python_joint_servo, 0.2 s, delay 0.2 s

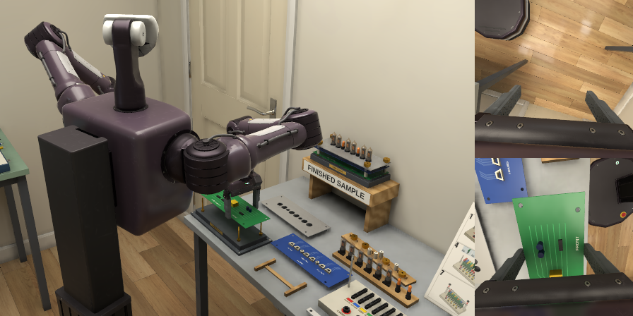R joints 94 13 -109 91 -71 3 93, 453 -12 912, 0 0 -100, -97 26 0, 99. L joints -11 127 -28 111 -40 21 115, 344 509 965, 0 0 -100, 0 100 0, 110. Torso joints 774. Base. Camera -620 -887 1741, 70 58 -42, 64 -76 1
right.servo_j([1.633, 0.221, -1.908, 1.591, -1.248, 0.054, 1.628])
right.gripper.move(0.099)
left.servo_j([-0.193, 2.219, -0.490, 1.932, -0.699, 0.374, 2.001])
left.gripper.move(0.110)
torso.move(0.774)
base.move(0.000, 0.000, 0.000)

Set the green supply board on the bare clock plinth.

right.servo_j([1.592, 0.119, -1.927, 1.461, -1.217, 0.056, 1.607])
right.gripper.move(0.088)
left.servo_j([-0.190, 2.221, -0.490, 1.936, -0.700, 0.373, 2.003])
